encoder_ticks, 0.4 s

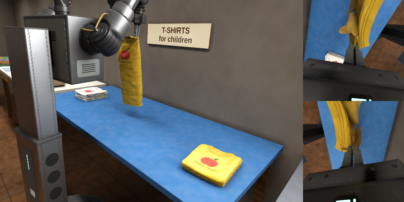R joints 143 7 -119 90 -60 54 -96, 494 -54 543, 0 12 -99, 100 5 0, 5. L joints 141 14 -112 94 -70 50 85, 486 95 542, 0 -12 -99, -100 -5 0, 4. Torso joints 835. Base. Camera -512 -923 544, 77 56 -30, 60 -80 5
3679,2129,699,3068,1370,2662,955,5,3651,2207,769,3113,1257,2613,3013,4,835,0,0,2048

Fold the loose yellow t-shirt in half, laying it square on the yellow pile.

3681,2116,674,3044,1382,2685,888,7,3649,2217,791,3132,1246,2601,3080,0,835,0,0,2048
